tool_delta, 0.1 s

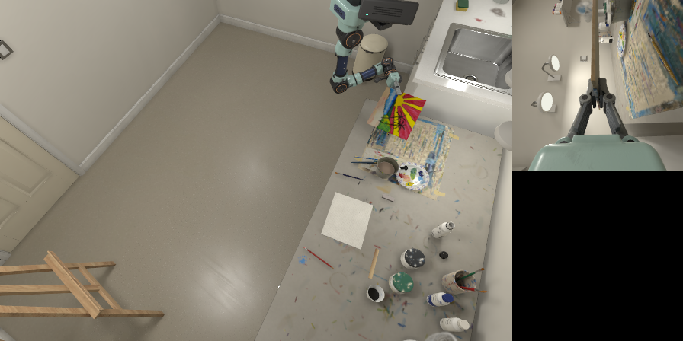R 734 1289 1191, 5 2 -100, 1 100 2, 3. Base. Camera 1451, -6 87 48, 100 7 0

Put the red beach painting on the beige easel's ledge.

R534469522502515500498 B500500500
